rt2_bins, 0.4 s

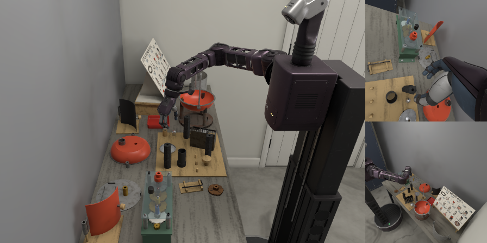R 459 -211 271, -21 -18 -96, 70 66 -28, 46, tips 12 10 104, 20 69 105, 6 69 105, -9 34 56, -18 33 50. Base. Camera 493 937 983, -6 -85 -52, -100 6 3

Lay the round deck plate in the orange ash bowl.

0 161 178 134 136 113 84 110 128 128 128 128 128 128 128 128 128 128 128 128 128 128 128 128 128 128
